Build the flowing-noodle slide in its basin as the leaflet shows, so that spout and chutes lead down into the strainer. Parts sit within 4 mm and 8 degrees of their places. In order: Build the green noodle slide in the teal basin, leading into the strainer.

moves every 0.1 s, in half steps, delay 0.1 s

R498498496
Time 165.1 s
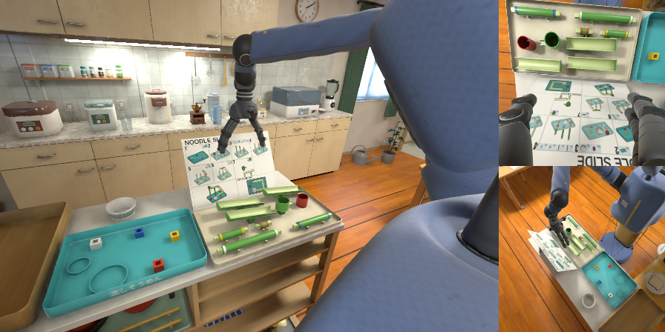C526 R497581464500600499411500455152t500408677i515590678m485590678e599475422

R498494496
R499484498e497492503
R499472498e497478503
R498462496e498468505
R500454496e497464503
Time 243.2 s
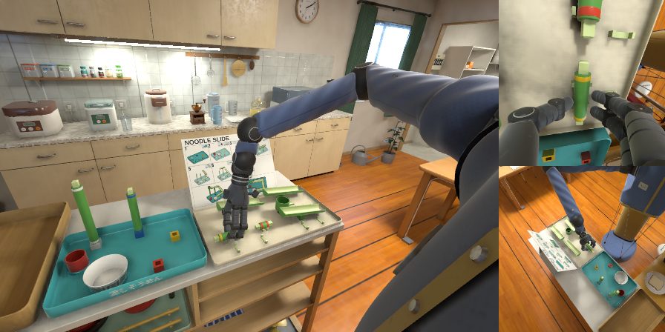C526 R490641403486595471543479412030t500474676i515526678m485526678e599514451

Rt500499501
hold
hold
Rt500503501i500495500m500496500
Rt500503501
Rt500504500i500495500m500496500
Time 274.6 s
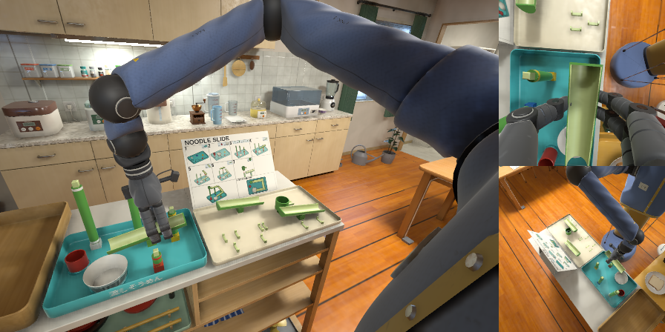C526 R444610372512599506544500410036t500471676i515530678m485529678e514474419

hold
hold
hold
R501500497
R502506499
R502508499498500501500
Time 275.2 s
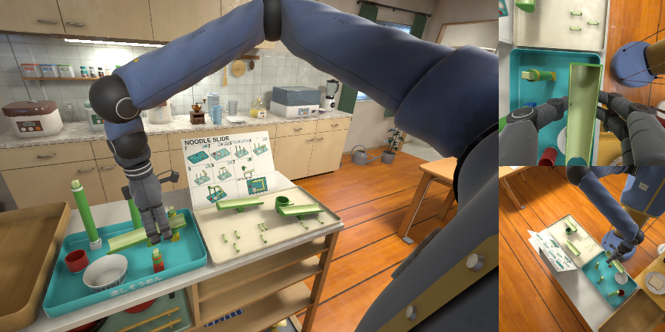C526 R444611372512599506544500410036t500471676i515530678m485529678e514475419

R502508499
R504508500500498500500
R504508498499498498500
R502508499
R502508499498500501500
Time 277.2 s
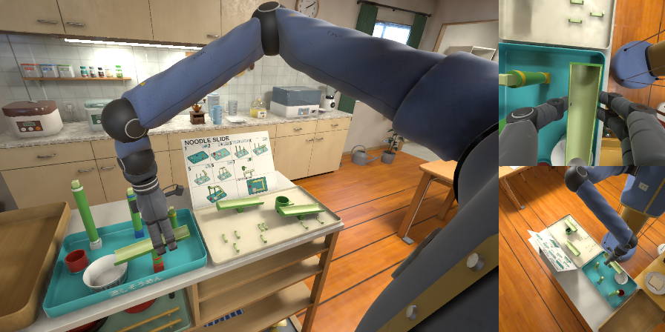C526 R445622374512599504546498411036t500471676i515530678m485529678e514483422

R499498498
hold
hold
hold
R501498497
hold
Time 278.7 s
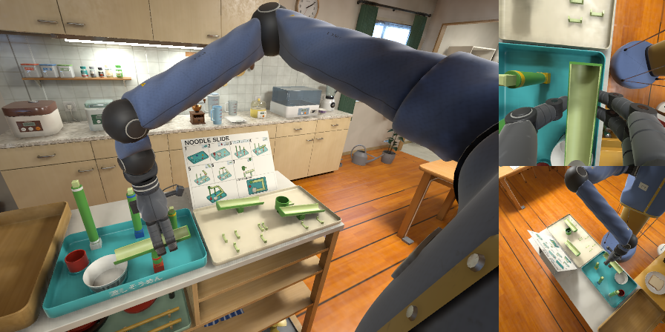C526 R445622374512599504546498411040t500469676i515532678m485531678e514483422

Rt500492500m500507500
hold
hold
hold
hold
hold
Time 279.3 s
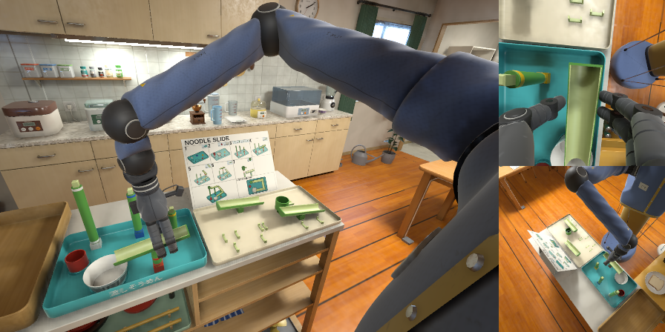C526 R445622374512599504546498411056t500460677i515538678m485539678e514483422

R499486498
R498464496
R511448511499500503500
R535440542
R557444569498502505500e602468547
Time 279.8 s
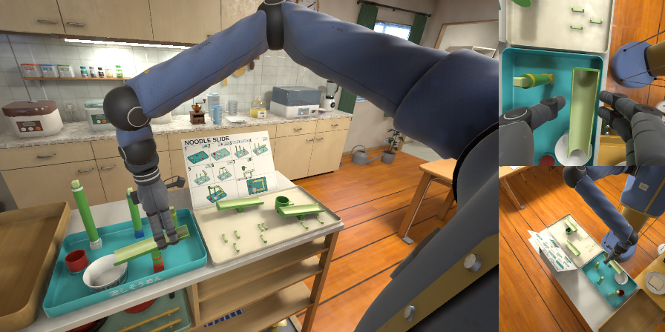C526 R448613378511599504546499411056t500460677i515538678m485539678e522477425

R569458582495500509500e623478555
R575478586495500509500e627494555
R574494590497500508500e628510553
R575508592497500508500e628522548
R578516593497500508500e631528543
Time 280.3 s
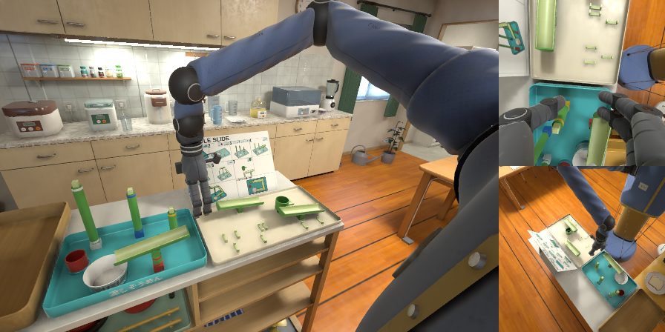C526 R469608403502600500546499411056t500460677i515538678m485539678e558476440

R577522591498502510500e629532535
R579526591498502510500e626538528
R577528591497500508500e624540522
R574530590497500508500e617546516
R569532584499500509500e614562513
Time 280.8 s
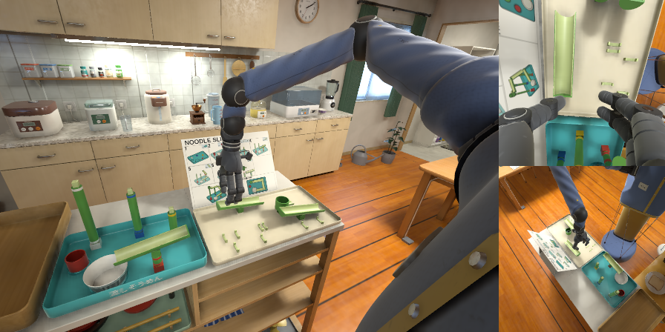C526 R490616429493600495546499411056t500460677i515538678m485539678e593485447

R566530576499500509500e612574510
R557528565499500507500e596578506
R542528548e564562504
R525524529501502502500
R510516509
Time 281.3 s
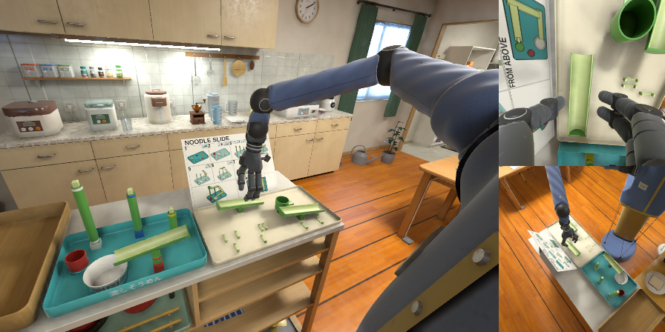C526 R503625446488599494545500411056t500460677i515538678m485539678e615501448

R502508499
R501504497
R501500497
hold
hold
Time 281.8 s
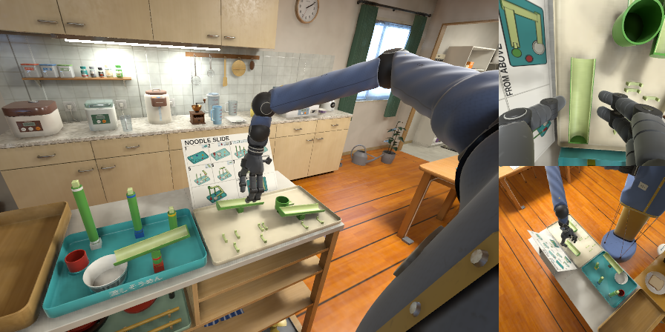C526 R504627446488599494545500411056t500460677i515538678m485539678e616502448

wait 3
R498498496
hold
R498496496
hold
hold
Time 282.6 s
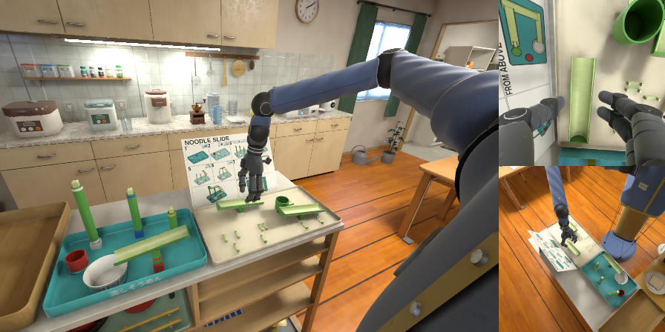C526 R503627446488599494545500411056t500460677i515538678m485539678e615502448

R504516498
R507534501
R505538502
R502532499
R500522496
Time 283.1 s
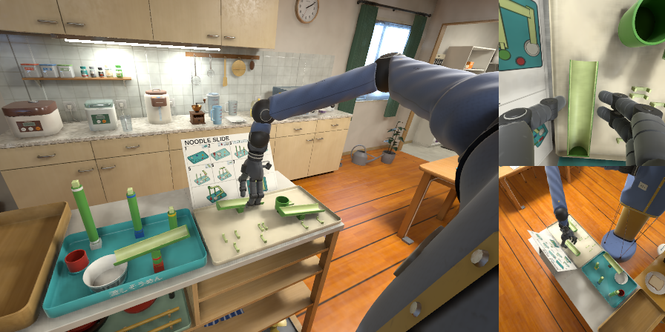C526 R504635446488599494545500411056t500460677i515538678m485539678e614506449

R498512496
hold
R501500497
hold
hold
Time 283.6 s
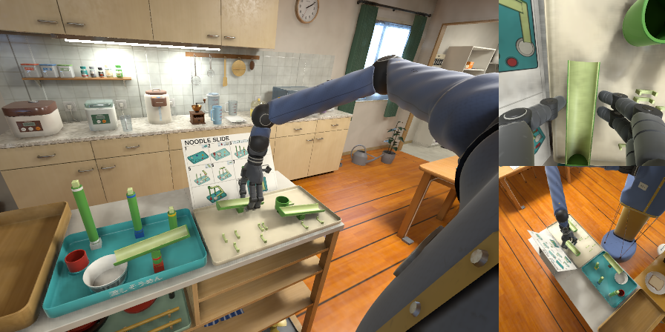C526 R504637446488599494545500411056t500460677i515538678m485539678e614507449

Rt500504500i500496500m500496500
Rt500505500i500495500m500495500
Rt500505500m500495500
Rt500505500i500495500m500495500
Rt500505500i500495500m500495500
Rt500505500i500495500m500495500
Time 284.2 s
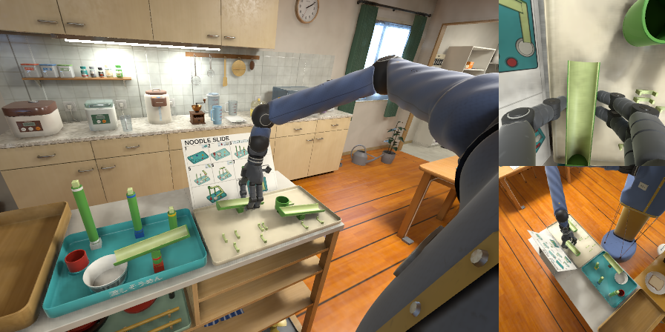C526 R504637446488599494545500411044t500466677i515532678m485533678e614507449

Rt500501500i500500501m500495500
Rt500504499i500498499m500498499
Rt500511497i500492498m500492498
Rt500518494i500486496m500487496
R499494498t500520494i500485496m500485496
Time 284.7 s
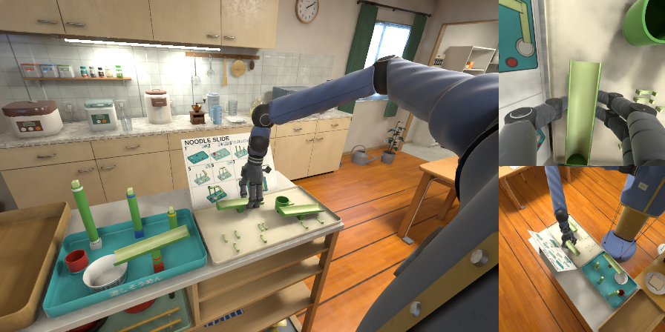C526 R504637446488599494545500411038t500470676i515530678m485530678e614507449

R498476496t500519494i500484496m500484496e504488498
R494454492500504500500e503476497
R473440477499524498500
R448434459500544496500
R434436450500558496500e438488506
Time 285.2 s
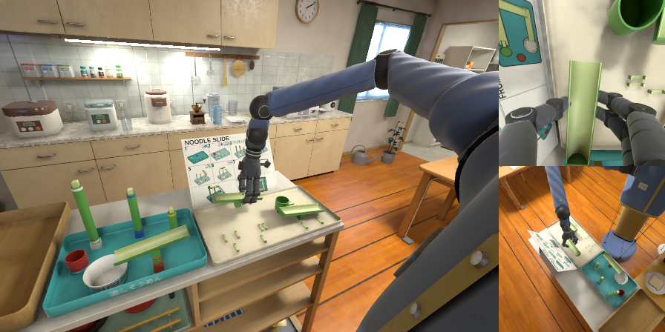C526 R498625442488599496528500404037t500470676i515530678m485530678e609501449

R428438448500564496500
R428442446500566496500
R427444444501568497500
R426446442502568499500e412474496
R423448441501570502500e405470490
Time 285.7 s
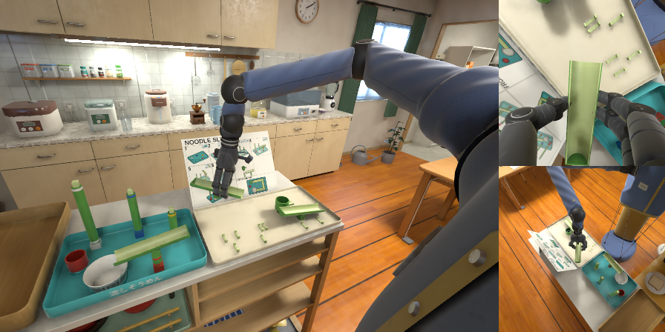C526 R478610428491600504465501406037t500470676i515530678m485529678e586495449

R423452441501572502500e400462483
R426454442502570504500e396432469
R433462448503562503500e406430466
R442466455503556503500e417436463
R458480466502540504500e440458471
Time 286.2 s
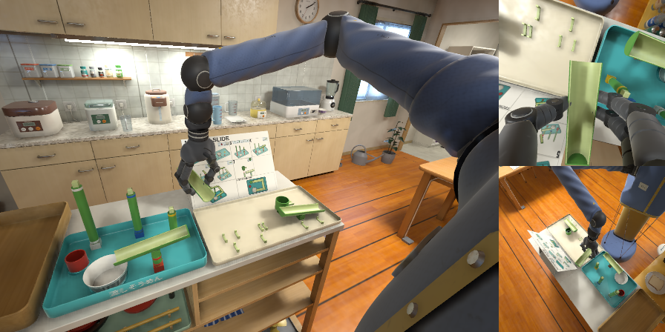C526 R459600414494599512416502445037t500470676i515530678m485530678e558478440

R470488476502524504500e463484485
R486498486499512503500
R495504493
R498504496
R500502496
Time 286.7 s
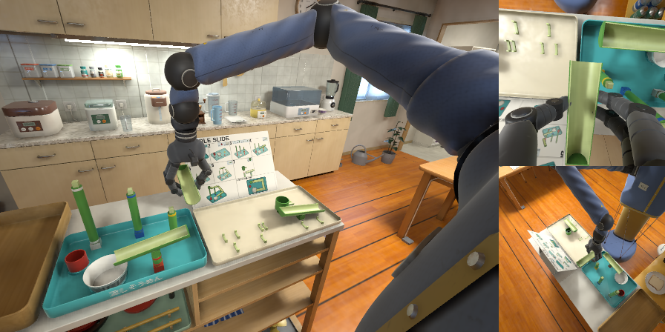C526 R454600411494599512410500455037t500470676i515530678m485530678e553476438

R500500496
hold
hold
R501496497502502499500
hold
R495498489
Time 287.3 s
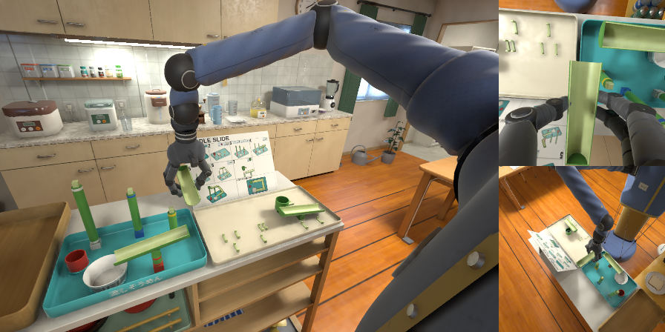C526 R454600411494599513410501456037t500470676i515530678m485530678e552476438

R487498473
R480498456501498502500
R474498448
R474498448e459498485
R477498451e461496484
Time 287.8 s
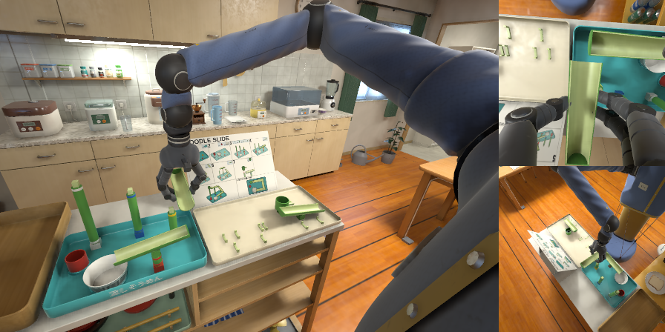C526 R450600402494599513411500455037t500470676i515530678m485530678e543476435

R480498458501498502500
R488502470
R492504482
R496504491
R500504494
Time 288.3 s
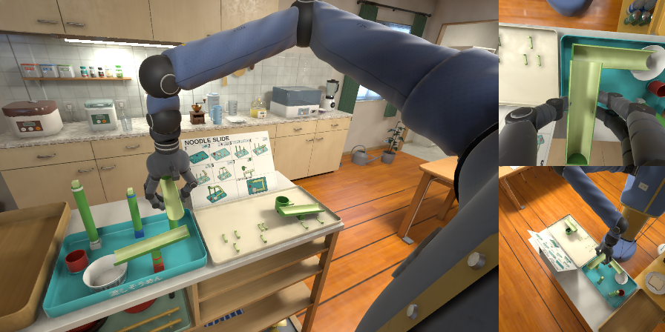C526 R446602394493599513411500455037t500470676i515530678m485530678e538476433

R500502496
R500500496
hold
hold
hold
R499500498
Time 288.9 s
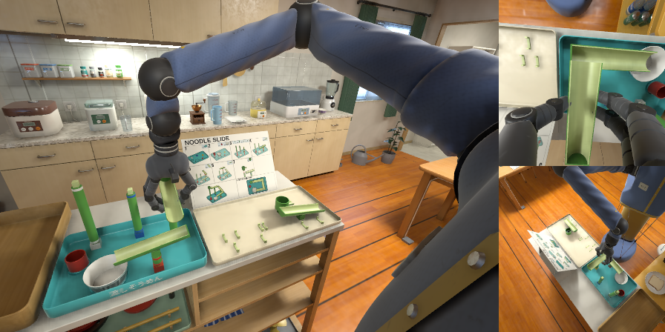C526 R446602394493599513411500455037t500470676i515530678m485529678e538477433

R499506498
R500508496
R500508496
R501508497
R501508497
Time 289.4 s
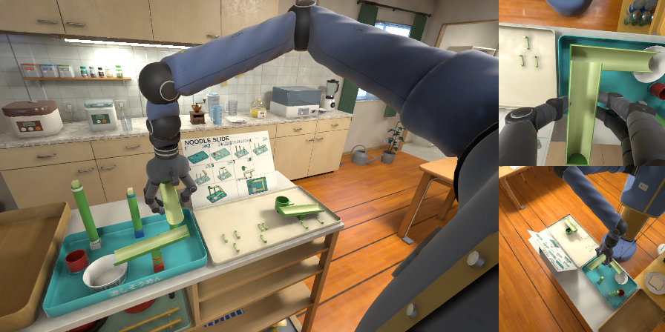C526 R446605394493599513411500455037t500470676i515530678m485530678e537479434

R499508498502498499500
R498508496
R500508496
R501508497
R501506497
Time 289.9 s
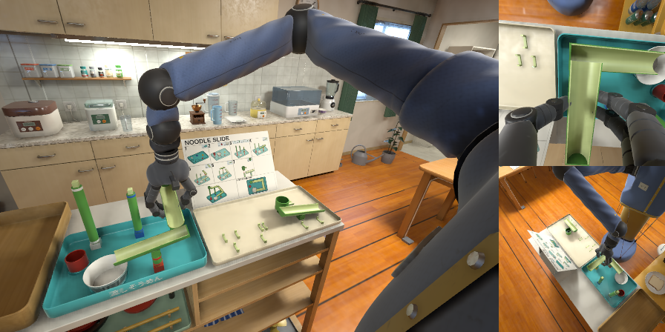C526 R445608394493599514411500454037t500470676i515530678m485529678e536481434

hold
hold
R501502497t500515495i500486496m500486496
Rt500506499i500494499m500494499
Rt500499500i500501500m500501500
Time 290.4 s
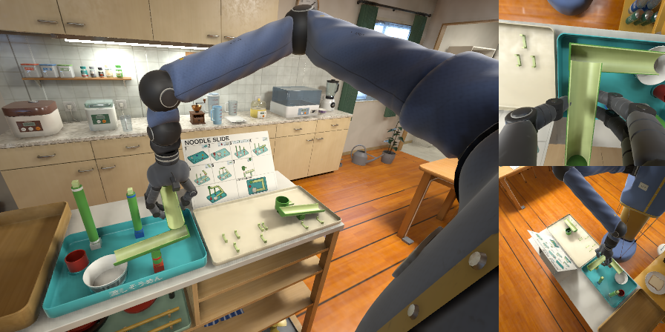C526 R446608394493599514411500454038t500470676i515530678m485529678e536481434

Rt500498500i500502500m500502500
Rt500498500i500503500m500503500
Rt500497500i500504500m500504500
Rt500493500i500506500m500507500
Ri500505500
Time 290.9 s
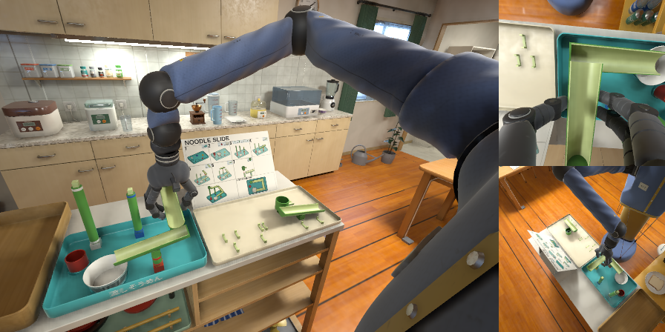C526 R446609394493599514411500454047t500465676i515535678m485534678e536481434

Rt500495500
Ri500502500
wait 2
R498494496
R500478496e508486499
R507460495500498500500e516474498
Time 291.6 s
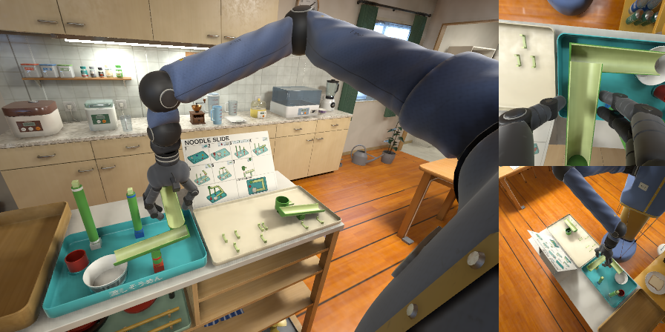C526 R445608394493599514411500454056t500460676i515538678m485538678e536480433

R537454506499488498500e548474510
R569458521499476498500e587480527
R594472533498468496500e610490535
R604488537498462496500e619502535
R607502538498460496500e625512535
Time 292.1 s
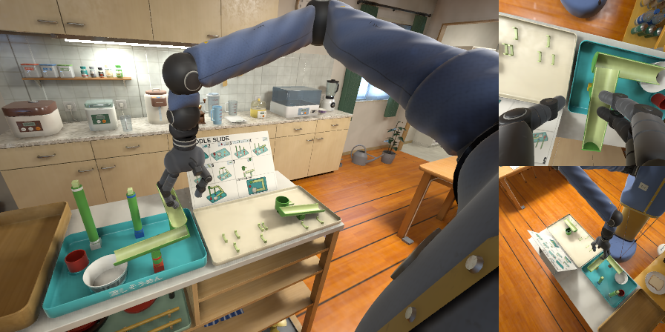C526 R462599399492599511422501437056t500460676i515539678m485538678e560474440

R609512539498460494500e628522531
R609516539498460494500e632528525
R609516539498460496500e638532519
R609518539499460498500e639536511
R609520539499460498500e640542504
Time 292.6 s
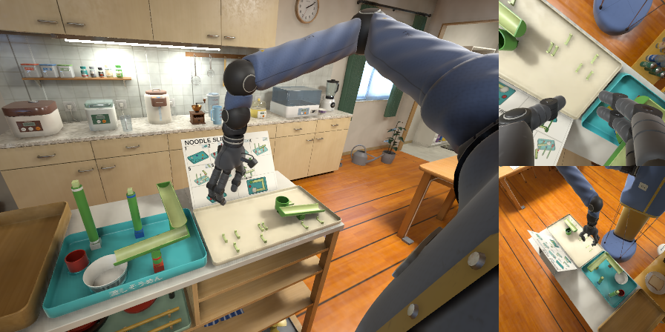C526 R493603411490599506453501412056t500460676i515539678m485538678e598481445

R609522539499460498500e641546495
R609524539501460497500e641552489
R609524539501460497500e639554481
R609524539499460498500e642560471
R609526539500460500500e640566461
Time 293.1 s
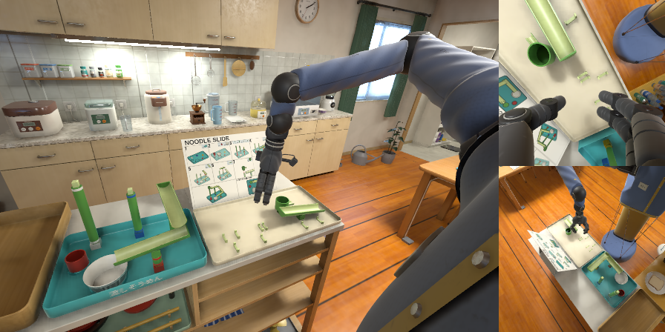C526 R524610422489599501491500400056t500460676i515539678m485538678e638496441

R609528539502460499500e633570455
R607528538502460499500e626574450
R604528537500460500500e613576444
R596528532500464500500e601574445
R583526528503468501500
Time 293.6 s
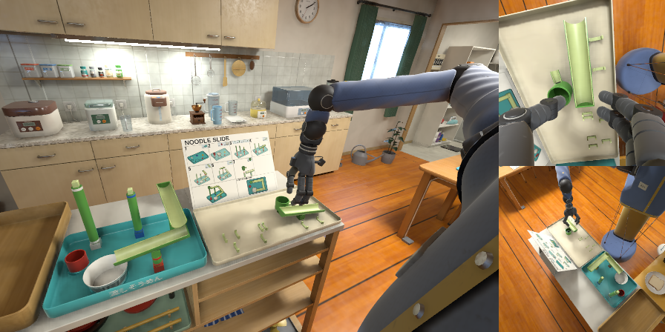C526 R553618433487599495529499404056t500460676i515539678m485538678e671516426

R564524523502476499500
R544522516502486499500
R523516508502494499500
R509510501
R499504498
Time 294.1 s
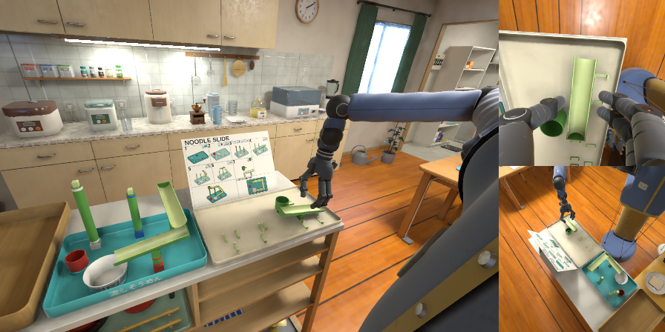C526 R567625438487599494544500410056t500460676i515539678m485538678e681523419

R499502498
hold
hold
hold
R500516496500506500500
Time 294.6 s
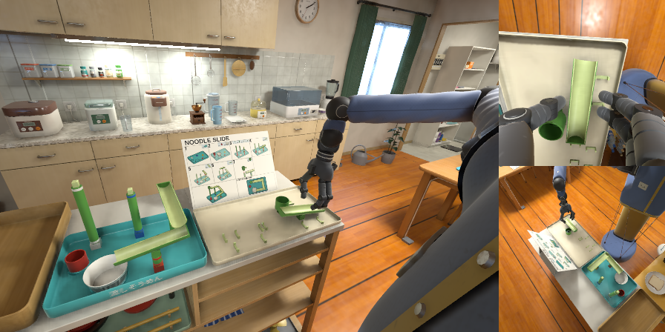C526 R567626438487599494544500410056t500460676i515539678m485538678e681523419

R501536497500510500500
R501540497500508500500
R501534497
R499524498
R500514496
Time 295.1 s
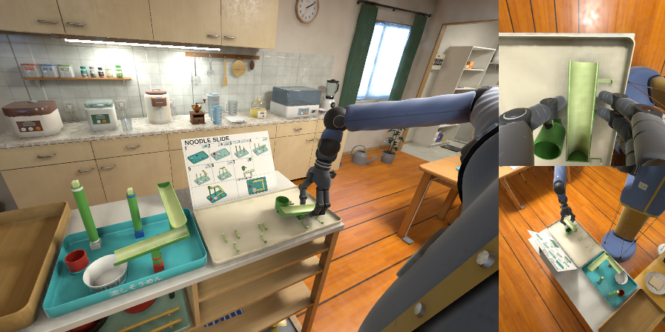C526 R567636439487599494539500408056t500460676i515539678m485538678e679523421

R500506496
hold
hold
Rt500504500i500496500m500496500
Rt500505500i500495500m500495500
Ri500495500m500495500
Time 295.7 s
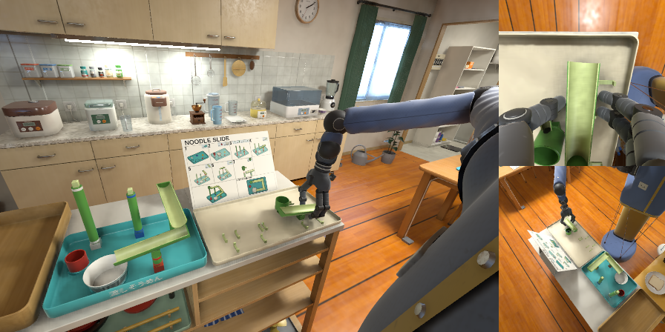C526 R567637438487599495539500408053t500462676i515537678m485537678e679523421

Rt500505500i500495500m500495500
Rt500505500i500495500m500495500
Ri500495500m500495500
Rt500505500i500495500m500495500
Rt500503499i500498499m500498499
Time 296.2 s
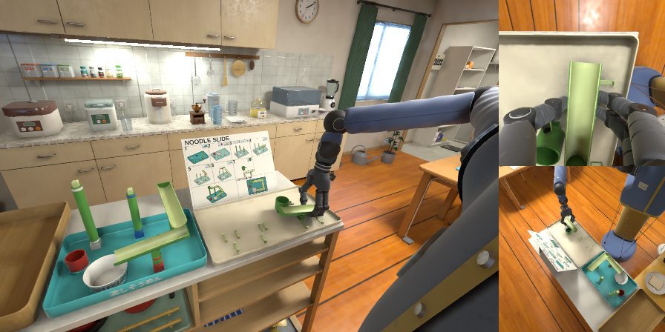C526 R567637438487599495539500408040t500468677i515530678m485530678e679523421

Rt500510497i500493498m500493498
Rt500517494i500487496m500487496
R499492498t500519494i500485496m500485496
R497474497t500519494i500485496m500485496
R488452492i500485496
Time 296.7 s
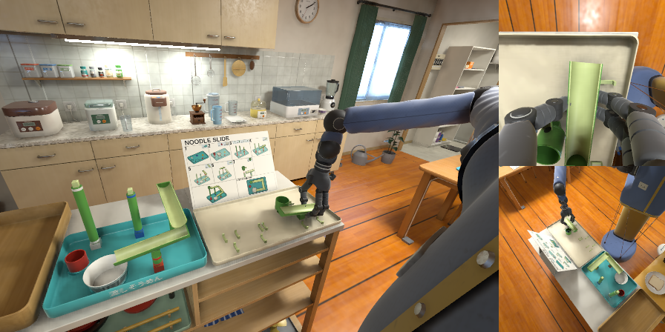C526 R566635438487599495539500408036t500470676i515529678m485529678e679523420

R461434484
R434428476
R410432470e428466552
R399440466e416464554
R393452462500498500500e401456554
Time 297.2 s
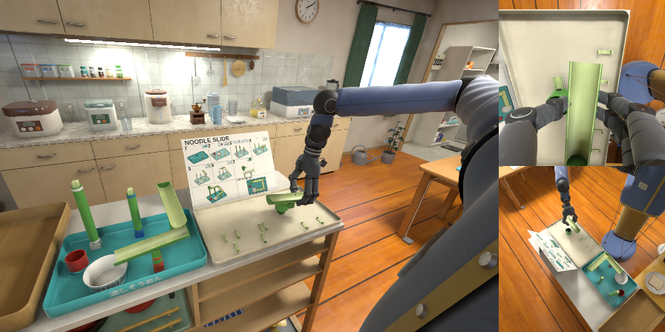C526 R547618432488599495539500408036t500470676i515529678m485529678e664515431

R390454464e393450551
R389456462e391454545
R388458460498498501500e389454540
R387462463
R387460463499498503500
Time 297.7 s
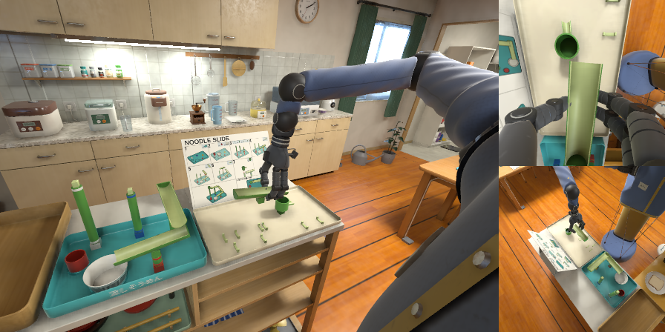C526 R516607423488599495540500409036t500470676i515529678m485529678e630500444

R386462461501498502500e387464521
R388462460501498502500e384462513
R388462460e386470508
R387464463e390470502
R386466461499498503500
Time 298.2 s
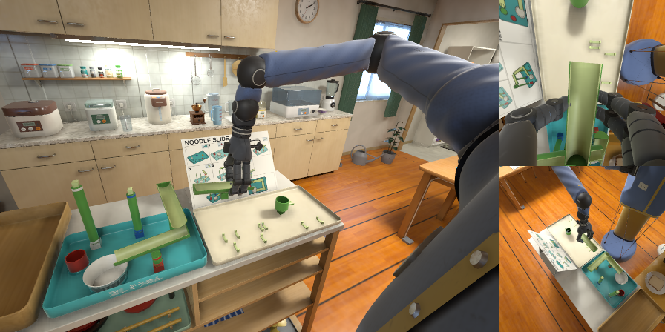C526 R484598413488599495542500409036t500470676i515529678m485529678e595489448

R386466461
R386468461501498502500e388478486
R386468461e390478481
R386468461e392480475
R388472460501498502500
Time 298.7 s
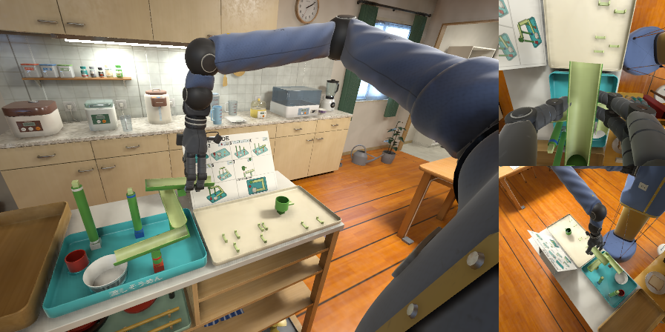C526 R452590402488599495543500410036t500470676i515529678m485529678e562482443

R388472460
R389474462
R397476465501498502500e408490462
R411482468e420492464
R428488474e438500472
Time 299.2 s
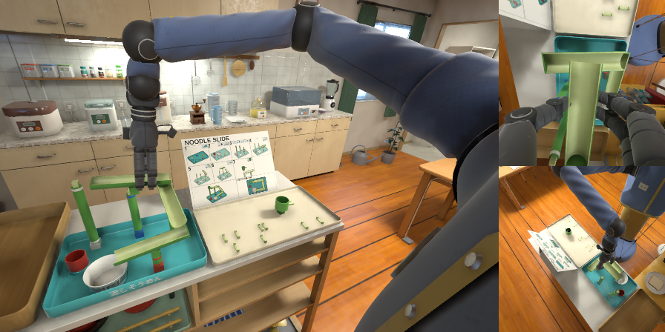C526 R423584393489599494545500410036t500470676i515529678m485529678e534478432

R448494480e454504478
R474502489
R491506495
R498506496
R500502496
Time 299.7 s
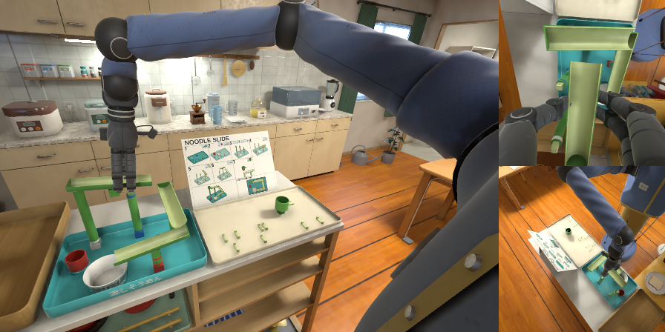C526 R415585391488599495544501410036t500470676i515529678m485529678e527479429

R500500496
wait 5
R501498497
hold
hold
R501496497
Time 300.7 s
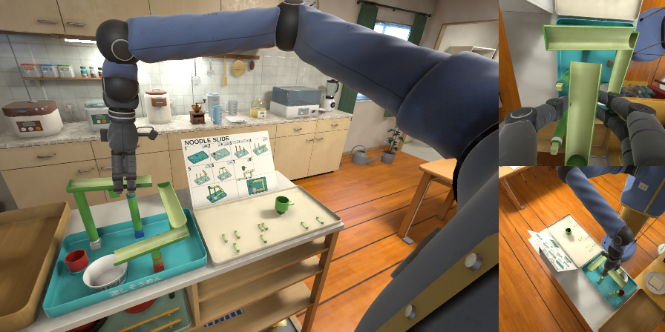C526 R415585391488599495544501410036t500470676i515529678m485529678e527479429

hold
R502498499
R504498520498498501500
R505498543m500484495
R508500555496498502500
R508500555
R505500543498498501500
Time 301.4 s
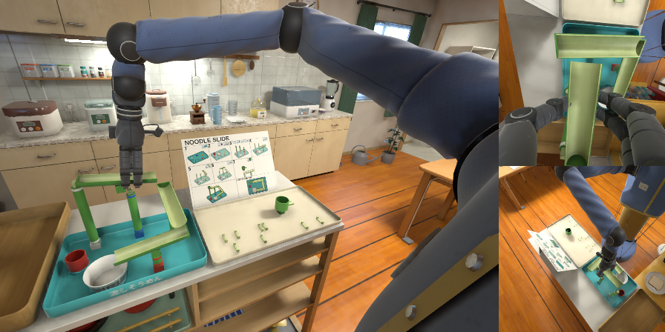C526 R417586401487599492546499411036t500470676i515529678m485529678e533481432

R503502527
R501504513
R501506502
R501504497
hold
